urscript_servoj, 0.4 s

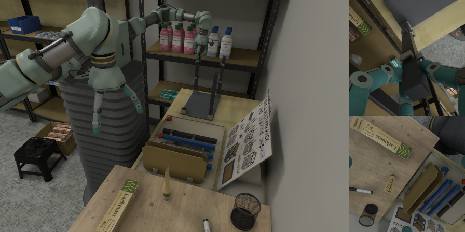R joints 139 82 -106 118 -134 155 64, 307 -438 418, 0 0 -100, 0 100 0, 142, tips 0 -82 147, 71 41 147, -71 41 147. L joints 121 75 -123 89 -119 113 -121, 413 535 279, -9 1 -100, -10 -100 0, 14, tips 0 26 146, 7 -6 142, -8 -6 143. Torso joints 500. Base. Camera 616 -913 781, -20 80 -57, 97 26 3
servoj([2.4204, 1.4386, -1.8455, 2.0638, -2.3302, 2.6971, 1.1220]) # right
rq_move(0) # right
set_thumb([0.000, -0.082, 0.147]) # right
set_index([0.071, 0.041, 0.147]) # right
set_middle([-0.071, 0.041, 0.147]) # right
servoj([2.1148, 1.3030, -2.1412, 1.5547, -2.0705, 1.9765, -2.1076]) # left
rq_move(230) # left
set_thumb([0.000, 0.026, 0.146]) # left
set_index([0.007, -0.006, 0.142]) # left
set_middle([-0.008, -0.006, 0.143]) # left
set_torso([0.500])
set_base([0.000, 0.000, 0.0000])

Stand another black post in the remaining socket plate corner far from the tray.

servoj([2.4195, 1.4378, -1.8452, 2.0631, -2.3292, 2.6958, 1.1231]) # right
servoj([2.1064, 1.3009, -2.1408, 1.5526, -2.0671, 1.9694, -2.1036]) # left
rq_move(218) # left
set_thumb([0.000, 0.030, 0.145]) # left
set_index([0.011, -0.008, 0.143]) # left
set_middle([-0.011, -0.008, 0.143]) # left
